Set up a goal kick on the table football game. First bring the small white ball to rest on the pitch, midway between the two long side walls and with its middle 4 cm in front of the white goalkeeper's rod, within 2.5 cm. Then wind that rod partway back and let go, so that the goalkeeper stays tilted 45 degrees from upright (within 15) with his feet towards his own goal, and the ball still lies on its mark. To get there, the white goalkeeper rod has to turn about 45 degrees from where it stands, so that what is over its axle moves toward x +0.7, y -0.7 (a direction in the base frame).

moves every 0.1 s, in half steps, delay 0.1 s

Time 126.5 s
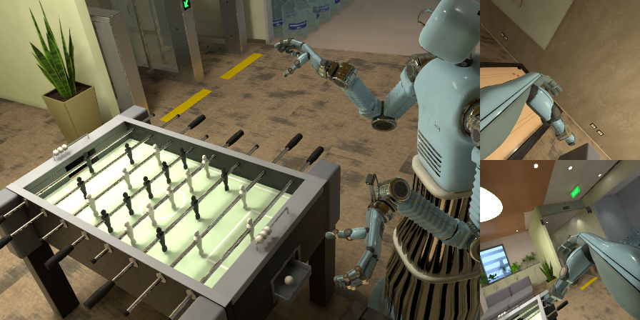C536 R519674639406533502487458590108t516523626i525655627m507655627r489656622l472656603e610736622 L535722443404529502497484599108t516477626i525345627m507345627r489344622l472344603e638746468

hold
R500504500e502502507 L500504500
R500518500e504508518 L500518500e500516500
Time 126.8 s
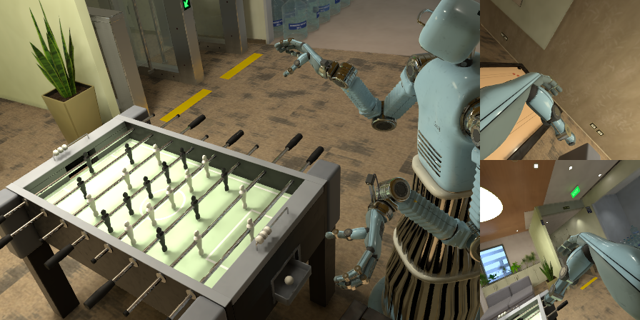C536 R519675639406533502487458590108t516523626i525655627m507655627r489656622l472656603e611736623 L535722443404529502498484599108t516477626i525345627m507345627r489344622l472344603e638746468

R498534499e504520524 L500534500e500532500
R498546499e506530522 L500546500e502542501
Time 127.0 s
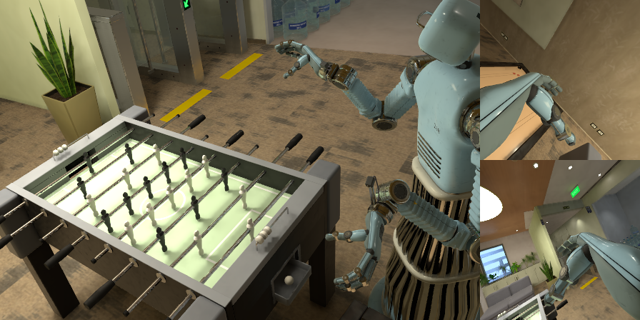C536 R519679639406533502487458590108t516523626i525655627m507655627r489656622l472656603e611738625 L535726443404529502498484599108t516477626i525345627m507345627r489344622l472344603e638749468

R498554499e512536518 L500554500e506544502
R500550500e510536515 L500552500e505544503
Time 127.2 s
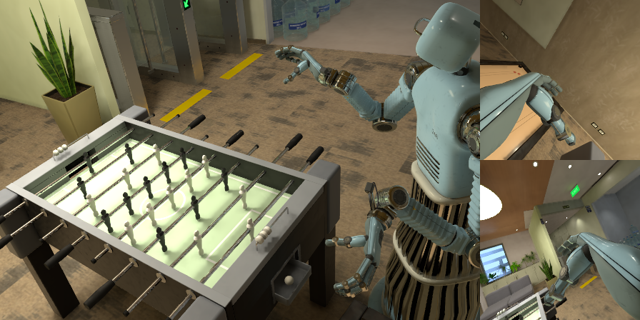C536 R518683639406533502487458590108t516523626i525655627m507655627r489656622l472656603e612740626 L535731443404529502498484599108t516477626i525345627m507345627r489344622l472344603e638752468

R502544501e503534513 L500544500e499542502
R500540500501500498500e499534512 L500540500e498542499
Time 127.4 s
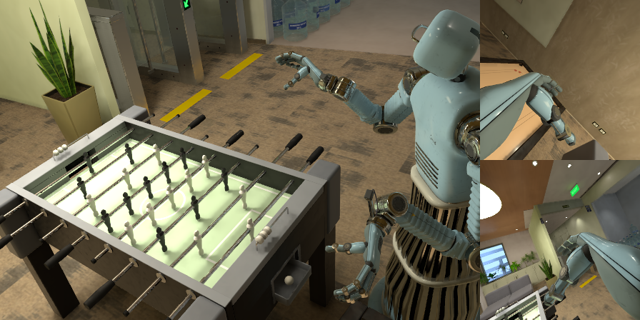C536 R518689639406533502487458590108t516523626i525655627m507655627r489656622l472656603e613744628 L535736443404529502498484599108t516477626i525345627m507345627r489344622l472344603e639757468

R500538500e506508545 L501540498e498542499
R503566503488500499500e527438613 L501540498e498542499
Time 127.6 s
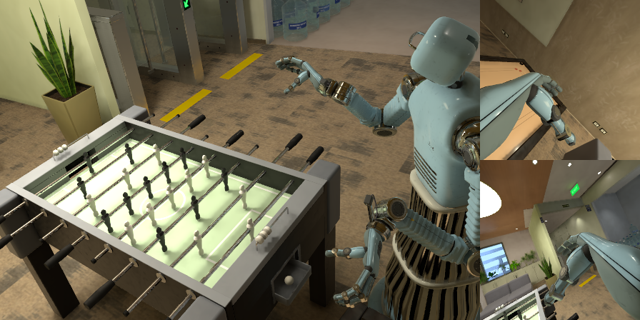C536 R518694639406533502487458590108t516523626i525655627m507655627r489656622l472656603e614747633 L535742443404529502497484599108t516477626i525345627m507345627r489344622l472344603e639764468

R517616521468508497500e546374645 L502538501e496542499
R506540510498504499500e502296637 L501530502e492542498
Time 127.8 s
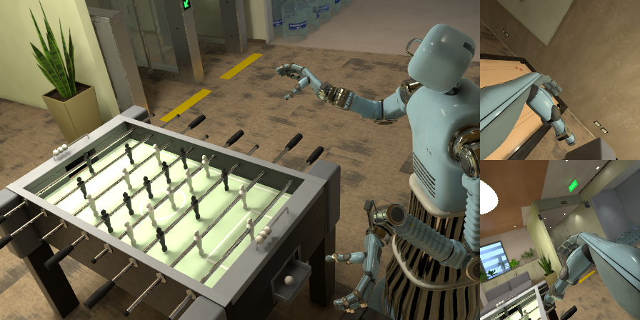C536 R520706641406534500489469594108t516523626i525655627m507655627r489656622l472656603e619735648 L535746443404529502498484599108t516477626i525345627m507345627r489344622l472344603e639768468

R489462489524496502500e467314584 L500516500e488534497
R486458482519494499500e473398530 Le492514498
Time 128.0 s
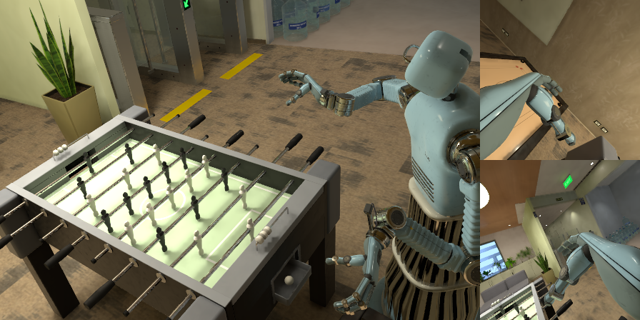C536 R519704641406533502489462592108t516523626i525655627m506655627r489656622l472656603e618724655 L535748443404529502498485599108t516477626i525345627m507345627r489344622l472344603e639771468

R496486493 L501500498
R502498501
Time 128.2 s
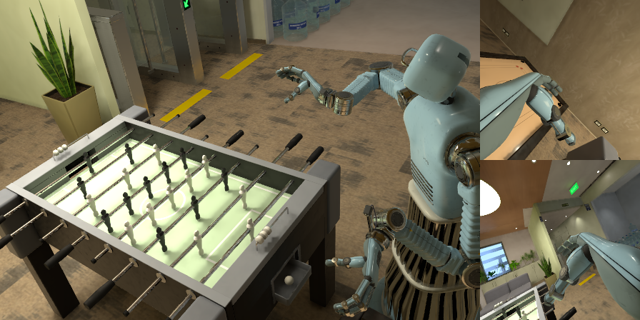C536 R518701639406533502487458590108t516523626i525655627m506655627r489656622l472656603e615711659 L535748442404529502497484599108t516477626i525345627m507345627r489344622l472344603e637773468

hold
hold
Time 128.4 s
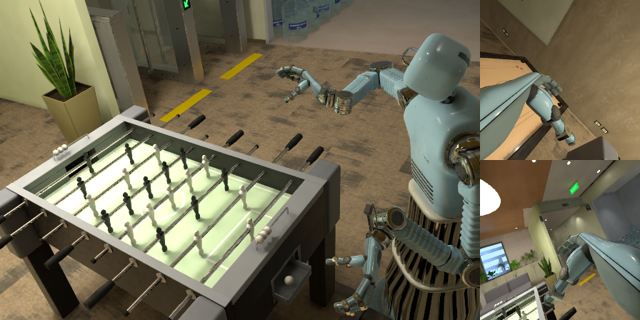C536 R518701639406533502487458590108t516523626i525655627m506655627r489656622l472656603e615711659 L535748443404529502498484599108t516477626i525345627m507345627r489344622l472344603e638773468

R494510492506494502500t500508501i500489500m500489500r500489500l500494503
R488522484511484505500t500510502i500488500m500488500r500488500l500491503
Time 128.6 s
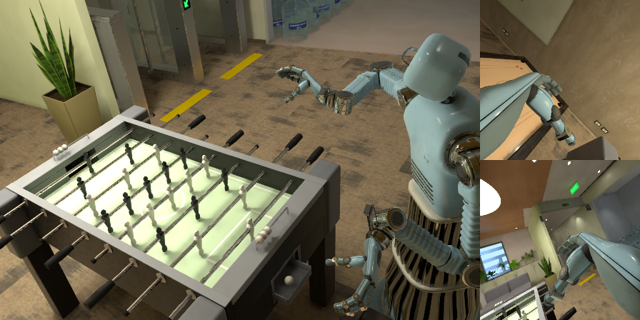C536 R518702638406533501485457589108t516524627i525653628m506653627r489653623l472654604e615711659 L535748443404529502498484599108t516477626i525345627m507345627r489344622l472344603e638773468

R486534475517476507500t500511500i500488500m500488500r500488500l500489502
R487544465521468508500t500511500i500488500m500488500r500488500l500488500
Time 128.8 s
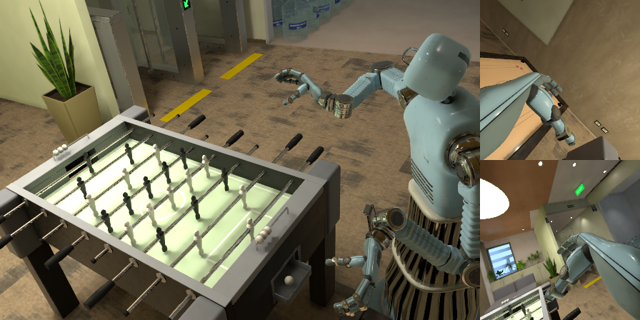C536 R516704637405531496481453586098t516530628i525645627m506645627r489645622l472648607e616711659 L535748443404529502498484599108t516477626i525345627m507345627r489344622l472344603e638773468

R491548456523462508500t500511500i500488500m500488500r500488500l500489500
R496548453523460506500i500488500m500488500r500488500l500489499e532490503
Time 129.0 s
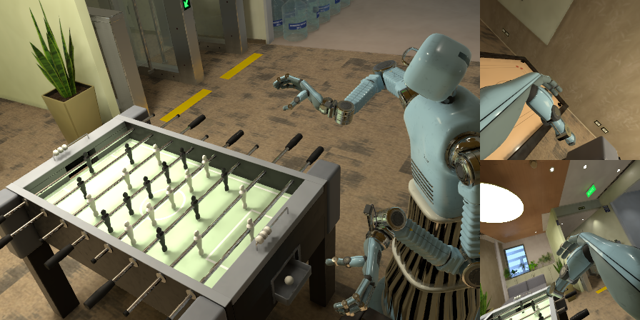C536 R515709632405529487472445579084t516537627i525637627m506638627r489638622l473640607e620712659 L535748443404529502498484599108t516477626i525345627m507345627r489344622l472344603e638773468

R501548451522460504500i500488500m500488500r500488500l500489499e526482505
R504546447522458502500t500505498i500495500m500495500r500495500l500495500
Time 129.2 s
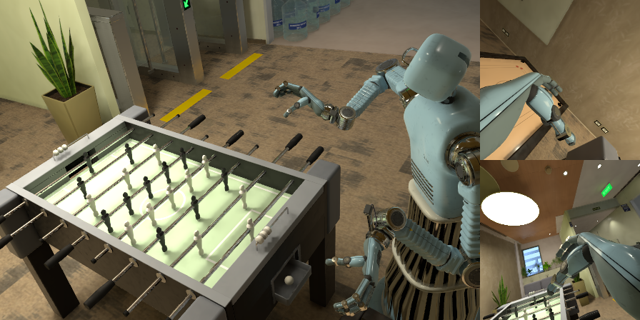C536 R515715626407529476462438569073t516541629i525630627m506630627r489631622l473633606e624711660 L535748443404529502498484599108t516477626i525345627m507345627r489344622l472344603e637773468

R506544446522458502500t500505500i500495500m500495500r500495500l500495500
R507544444523458500500t500511500i500497500m500496500r500497500l500497500
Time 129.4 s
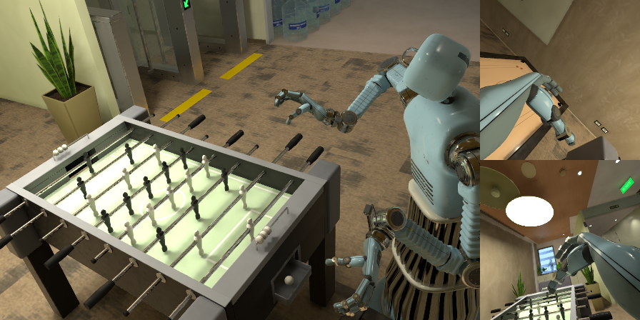C536 R515719620412531464453432556066t516543628i525626627m506626627r489626622l473629606e626709660 L535748443404529502498484599108t516477626i525345627m507345627r489344622l472344603e637773468

R507542442523458500500t500505500i500499500m500499500
R509540442523458500500t500504500i500496500m500498500r500498500
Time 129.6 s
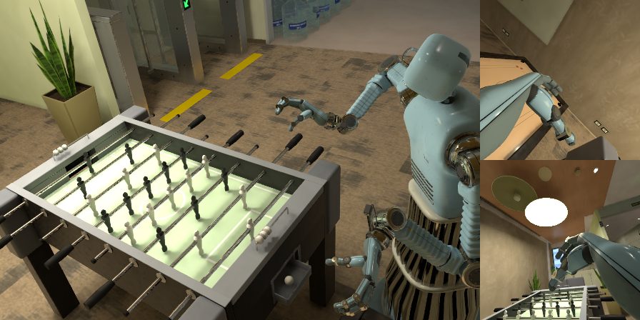C536 R516725613418534454446428542058t516549628i525623627m506623627r489624622l473626606e626708660 L535748443404529502498484599108t516477626i525345627m507345627r489344622l472344603e637773468

R512538441523458500500t500504500i500499500e481480503
R512538441523460498500t500505500i500499500e472476503
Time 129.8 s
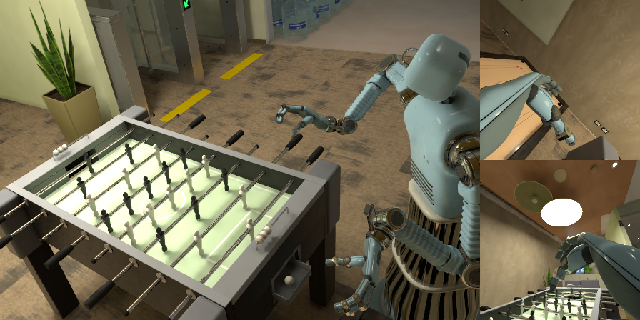C536 R518729607426539445440425527056t516550628i525622627m506623627r489623622l473626606e626707660 L535748443404529502498484599108t516477626i525345627m507345627r489344622l472344603e637773468

R512536439523460498500t500505500e466478501
R515532438525458500500t500504500i500497500m500498500
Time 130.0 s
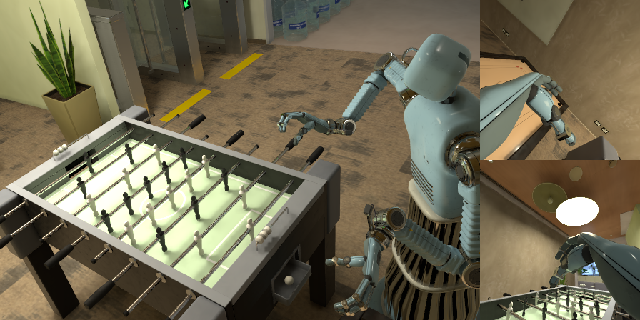C536 R520734600435545438437423511052t516554628i525622627m506622627r489623622l473626606e623705661 L535748443404529502498484599108t516477626i525345627m507345627r489344622l472344603e637773468

R520532435524458502500t499500500i500499500m500499500
R525532432525460500500t500501500i500501500m501500500
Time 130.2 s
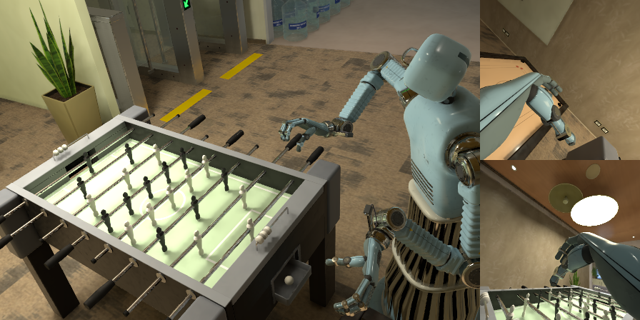C536 R522738593445550433437423494049t516556628i525621627m506621627r489623622l473626606e619703661 L535748443404529502497484599108t516477626i525345627m507345627r489344622l472344603e637773468

R529534429525460500500i500502500m500501500
R533534424524458502500
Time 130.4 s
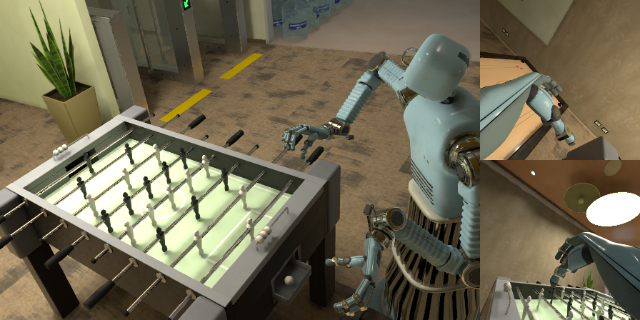C536 R525742585455557431439424478049t516556628i525621627m507621627r489623622l473626606e616703660 L535748443404529502497484599108t516477626i525345627m507345627r489344622l472344603e637773468

R535536416524460502500
R537538410526462505500
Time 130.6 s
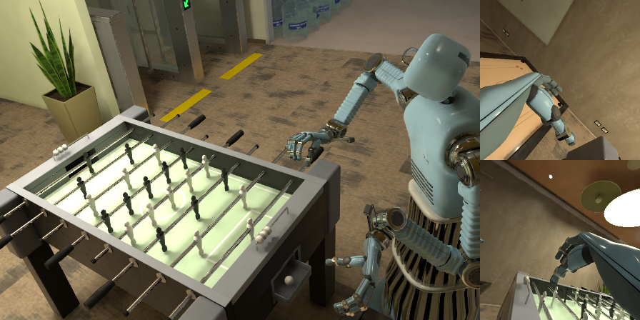C536 R529747577465563430444426462049t516556628i525622627m506622627r489623622l473626606e612704660 L535748443404529502497484599108t516477626i525345627m507345627r489344622l472344603e637773468

R533540407526466505500
R527542406528472505500
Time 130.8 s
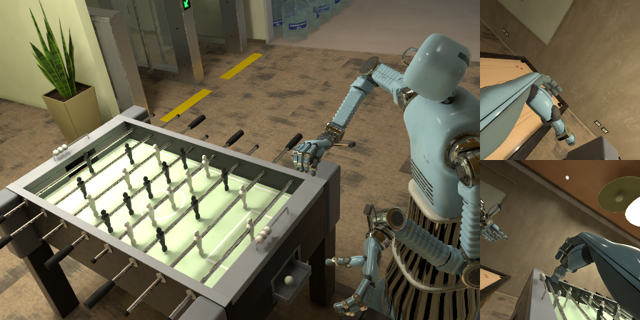C536 R533752567473569433452430448049t516556628i525622627m506622627r489623622l473626606e609707659 L535748443404529502497484599108t516477626i525345627m507345627r489344622l472344603e637773468

R520546404531478508500
R513550404535484509500
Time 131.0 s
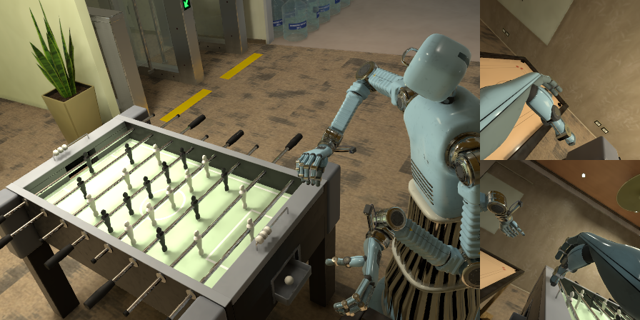C536 R536758557478576438458435436049t516556628i525622627m506622627r489623622l473626606e604711657 L535748443404529502497484599108t516477626i525345627m507345627r489344622l472344603e637773468

R507556406537488510500
R501560411539492510500
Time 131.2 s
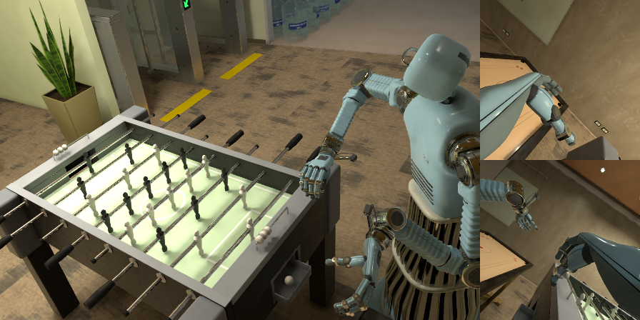C536 R537764547478583448464444426049t516556628i525622627m506622627r489623622l473626606e600716655 L535748443404529502497484599108t516477626i525345627m507345627r489344622l472344603e637773468

R498568415540496515500
R497574418538500519500
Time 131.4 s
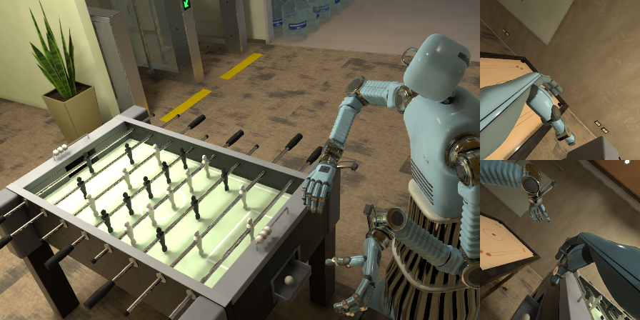C536 R537772539476588460468454417049t516556628i525622627m506622627r489623622l473626606e594722651 L535748443404529502497484599108t516477626i525345627m507345627r489344622l472344603e637773468

R493578426535504522500
R488582430531508525500
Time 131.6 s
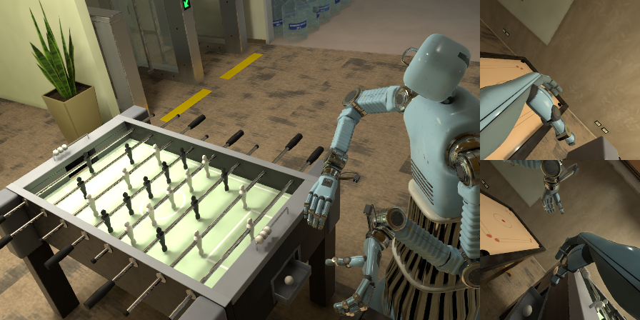C536 R536781531469591473470464412049t516556628i525622627m506622627r489623622l473626606e590732645 L535748443404529502497484599108t516477626i525345627m507345627r489344622l472344603e637773468

R484588438524512525500
R480592445521516529500
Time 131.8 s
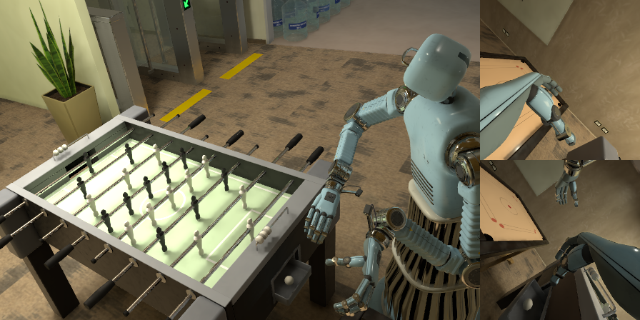C536 R534790524460590485470471409049t516556628i525622627m506622627r489623622l473626606e590744637 L535748443404529502497484599108t516477626i525345627m507345627r489344622l472344603e637773468

R473594455521520530500
R471596463520524532500
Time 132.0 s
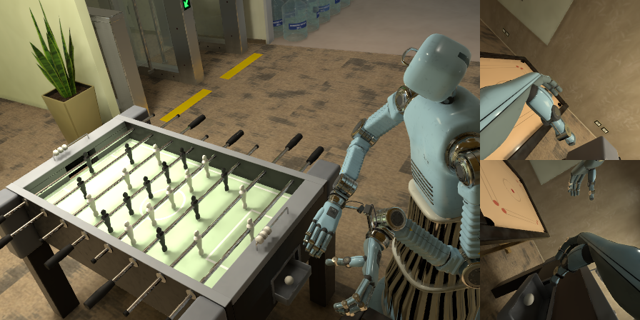C536 R531801520450587495467475409049t516556628i525622627m506622627r489623622l473626606e595756627 L535748443404529502497484599108t516477626i525345627m507345627r489344622l472344603e637773468

R467594475520524532500
R467586485521520529500
